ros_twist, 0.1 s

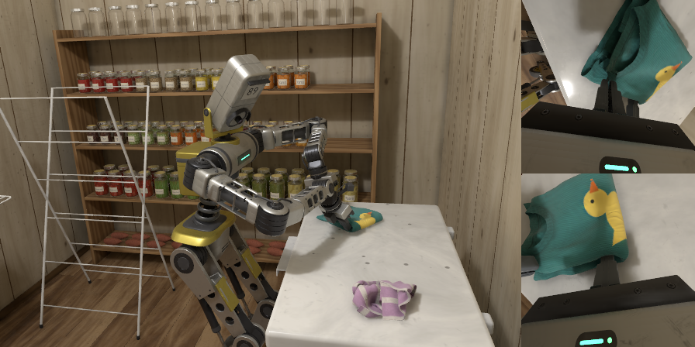R 462 66 867, 30 49 -82, 85 -53 0, 0. L 375 136 906, 26 -5 -97, 96 -12 26, 3. Base. Camera 724 -1401 1535, -35 89 -30, 93 36 -4

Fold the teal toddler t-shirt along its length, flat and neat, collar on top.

right_twist: {linear: {x: 0.000, y: 0.000, z: 0.000}, angular: {x: 0.00, y: 0.00, z: 0.00}}
right_gripper: {position: 0.000}
left_twist: {linear: {x: 0.000, y: 0.000, z: 0.000}, angular: {x: 0.00, y: 0.00, z: 0.00}}
left_gripper: {position: 0.004}
cmd_vel: {linear: {x: 0.000, y: 0.000}, angular: {z: 0.00}}
